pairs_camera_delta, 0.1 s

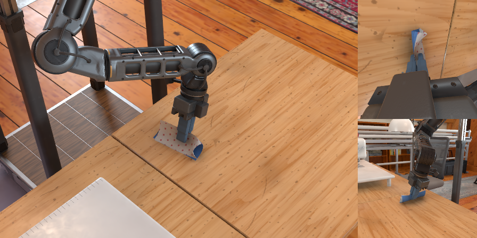R 13 45 1601, -18 87 46, -57 29 -77, 6. Camera 1193, -4 -71 -71

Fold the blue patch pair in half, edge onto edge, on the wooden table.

position x=+8 y=-5 z=+10 rotation rx=-7.6 ry=-4.2 rz=+4.3 grip=-6
